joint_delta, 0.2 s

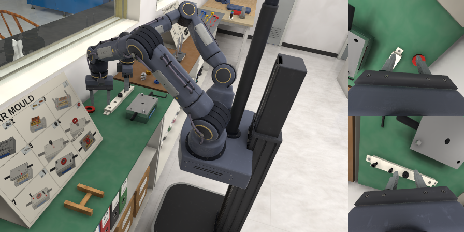R joints 5 47 35 87 -47 70 19, 506 -89 82, -1 0 -100, -46 89 0, 42. L joints -13 51 5 74 -26 65 -31, 555 75 67, -2 0 -100, 88 48 -2, 56. Torso joints 508. Base. Camera 45 984 724, 16 -81 -56, -95 -27 13

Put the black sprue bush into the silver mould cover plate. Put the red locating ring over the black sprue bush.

R465537450444512486673500 L499582478361517538555511 B500500500
